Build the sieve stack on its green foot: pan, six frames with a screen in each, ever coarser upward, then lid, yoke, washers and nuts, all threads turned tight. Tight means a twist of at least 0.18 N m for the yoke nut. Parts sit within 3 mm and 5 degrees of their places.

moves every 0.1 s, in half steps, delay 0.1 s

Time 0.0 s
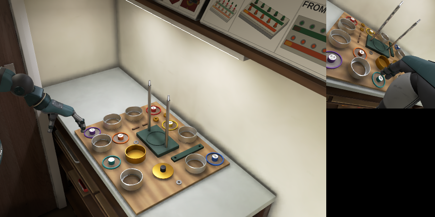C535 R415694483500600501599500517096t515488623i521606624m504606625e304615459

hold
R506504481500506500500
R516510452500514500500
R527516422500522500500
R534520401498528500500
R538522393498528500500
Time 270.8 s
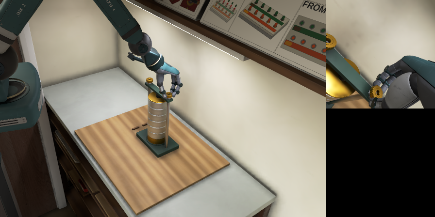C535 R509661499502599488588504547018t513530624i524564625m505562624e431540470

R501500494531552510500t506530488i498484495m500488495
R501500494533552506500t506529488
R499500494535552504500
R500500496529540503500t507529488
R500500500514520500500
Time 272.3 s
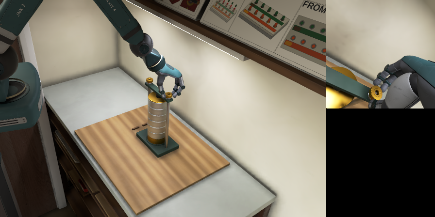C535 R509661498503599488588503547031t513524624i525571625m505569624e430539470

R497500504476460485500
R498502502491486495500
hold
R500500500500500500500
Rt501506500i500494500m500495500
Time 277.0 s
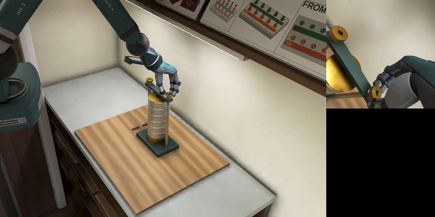C535 R509661499516596476575504567019t515529624i524564626m506562625e430539471

hold
R500498498507512505500t503524492i498487496m500489496
R502498498518532514500t503526490i498485495m500488495
R503498496526546519500t504529488i498483494m499487494
R503498496530552519500t506530487m499486493
R502498496532554514500t507530488
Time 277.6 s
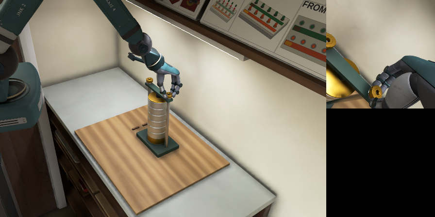C535 R509661498502599488588504547016t512531624i525563626m506561625e431540470

R501498494533554510500i496483494
R499498494533552508500
R499500494535552504500
R498500496529542503500t510529488m500487495
R498500500514520500500
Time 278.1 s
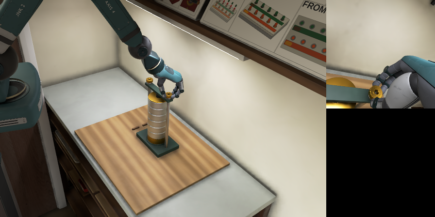C535 R509661498496598519600504503016t511531624i524563626m506561624e431539468

R500500502504506500500
hold
hold
R498500504496494500500t505516495i498491497m499493497
R501500506490484499500t500501500i500500501m500499500
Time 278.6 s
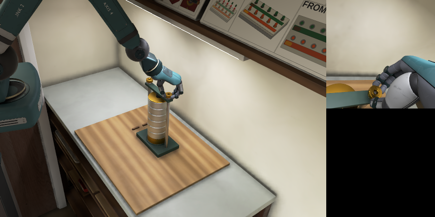C535 R509661498497597523600504498016t512531624i524563626m507561624e431539468

R501498508478468499500t500498500i500502500m500502500
R499498510469454496500t500496500i500504500m501504500
R499500510463442492500t501493500i500507499m500509500
R497500508460434487500t502493500i499507499m500509500
R495500509459430479500t502496500i499503499
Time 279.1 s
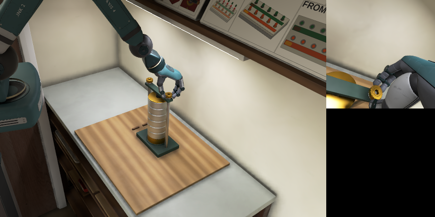C535 R509661498498600496593504535029t512525624i525570626m507568625e431540469

R495500507463434476500t502499500m500502500
R497500504476460485500i500499500
R498500502491486493500
hold
hold
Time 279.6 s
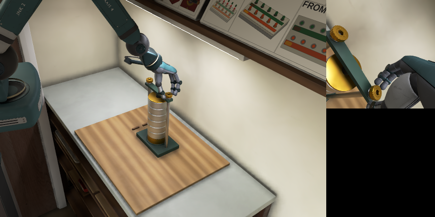C535 R509661498517596476574504567034t514522624i524571625m507571625e430539470

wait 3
R498500502
R498500502500500500500
hold
hold
Rt501504500i500496500m500496500
hold
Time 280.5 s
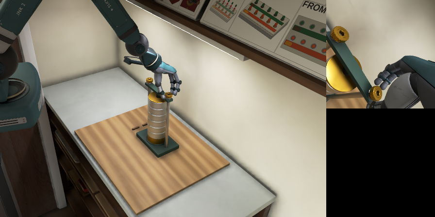C535 R509661499517596476574504567033t515523624i524571625m507571625e430539471

Ri500496500
Rt500503500i500496500m500496500
Rt500503500i500496500
Rt500503500i500496500m500496500
Rt500498500i500501500m500496500
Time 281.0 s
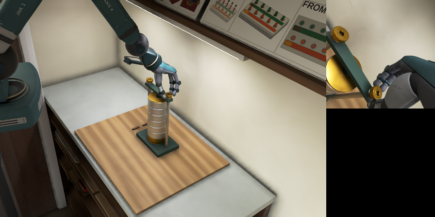C535 R509661499517596476574503567023t515527624i524565626m507565625e430539471

Rt500504499i499497499m500499499
Rt501516496i499492498m499494498
Rt502526491i498486496m499489495
R502498498507512505500t502520494i499489497m499491497
R504498498518532516500t503520494i498488497m500490497
R505498495526548519500
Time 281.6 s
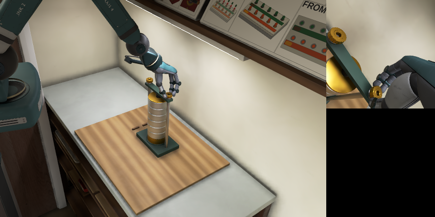C535 R509661499510598481581504559019t514529624i524564625m506564625e430539470

R505498493530552519500m500491496
R503498494532552514500t504522493m499490496
R501500492531552510500t505522492i498489496
R501500490533552508500t505523492
R499500490535552504500t506526490i498488495m500488495
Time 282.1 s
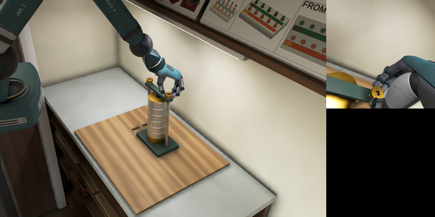C535 R509661499495599510599504515017t513530624i524562625m506563625e431539469

R499500492529540503500t507528489i497486495m500487494
R499500494514520500500
R500500498
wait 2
R500500498
hold
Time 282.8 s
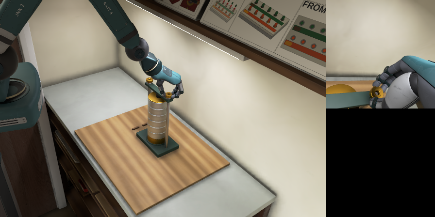C535 R509661498497597523600503498017t513530624i524563625m506563624e431539468

R500500496
hold
Rt508528489i497485494
R500500496
R501500494
Rt506522492i498488496m500490496
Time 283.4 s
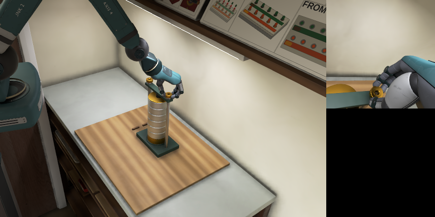C535 R509661498497597523600503498017t514530624i524563625m506563624e431539468

R500500496496494500500t501508498i499496499m500497499
R500500498490486499500t499499500i500501500m500501500
R502500500478470499500t499497500i500503500m500503500
R502500502468454498500t499495500i500504500m500505500
R501498506463442492500t500494500i500506500m500508501
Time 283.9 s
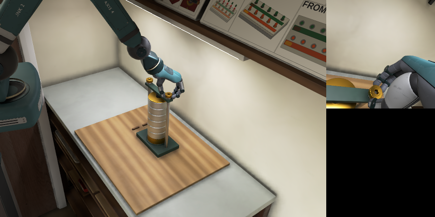C535 R509661498495600507598503519024t514527624i524567626m506566624e431540468

R497498508460436487500i500506499m500505501
R495498509459430479500i500503500
R495500509461434476500t501499500
R497500504476460485500i500499500
R498500502491486495500
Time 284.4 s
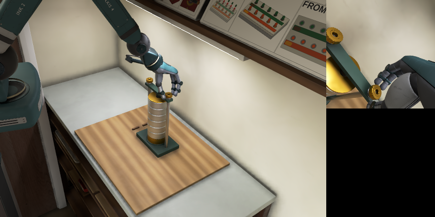C535 R509661498516596476575504566034t515522624i524572626m506571625e430539470

hold
hold
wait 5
Rt500504500i500496500m500495500
hold
Ri500496500m500495500
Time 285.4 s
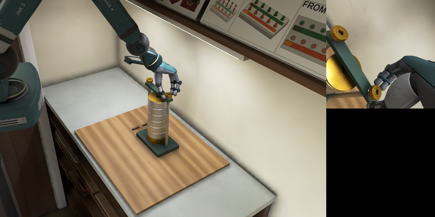C535 R509661498516596476574504567028t515525624i524568625m506568625e430539470

Rt500503500i500496500m500495500
Rt500503500i500496500m500495500
Rt500503500i500501500m500495500
Rt500501500m500501500
Rt501509498i499494499m500495498
Rt502519494i498488497m499491495
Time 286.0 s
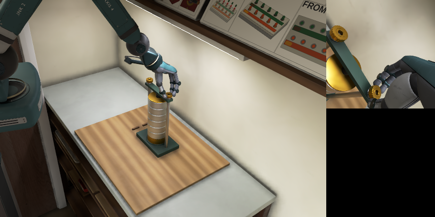C535 R509661498516596476574504567023t515528624i524567625m506564626e430539470

Rt502517495i499489497
R500500500507512505500t502519494i498489497m499490496
R504500498520532514500
R503498496528548519500t503520493
R503498494530552519500t504522492i498489496m500490496
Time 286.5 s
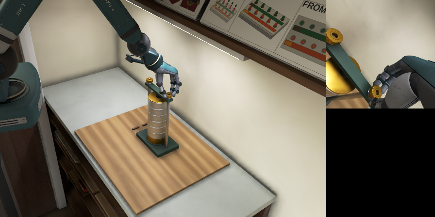C535 R509661499507598483584504555018t513530624i524564625m505562625e430539470

R503500492532552514500t506525491i498488496m500488495
R501500492531552510500t507527489i498486495m500486493
R501500490533552508500m500486494
R499502492535552504500t509526490
R498502496528540501500t510525490
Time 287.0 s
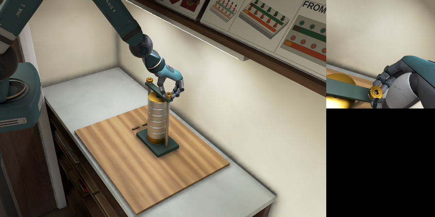C535 R509661498495599513599504510015t510532623i524564625m506561624e431539468

R498500498514520500500
hold
Rt513525491i497485495
hold
Rt507513497i498492498m499494498
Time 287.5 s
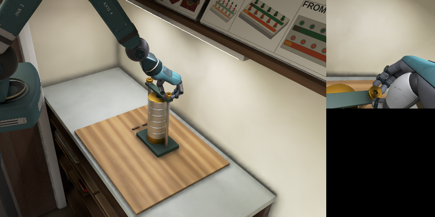C535 R509661498497597524600504497015t509532623i524564625m506561624e431539468

Rt499500500i500499500m500499500
Rt500498500i500502500m500502500
Rt500496500i500504500m501504500
Rt503492501i500508500m500509500
R500502500t506490501i500508500m500510500
